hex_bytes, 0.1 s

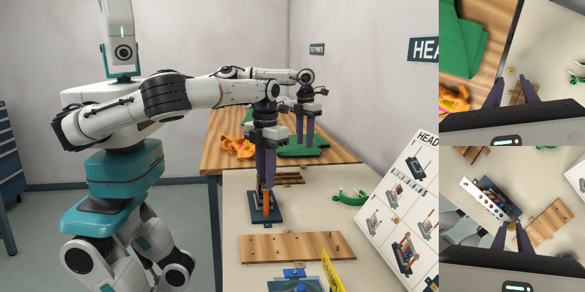R 112 364 795, 0 100 0, 57 0 -82, 25. L 320 374 1165, 0 100 0, 45 0 -90, 44. Base. Camera 489, -2 30 95, 100 6 0

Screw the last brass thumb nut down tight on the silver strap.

8008017FA7FF7FEA82FFF800800800800800800A7C800800800
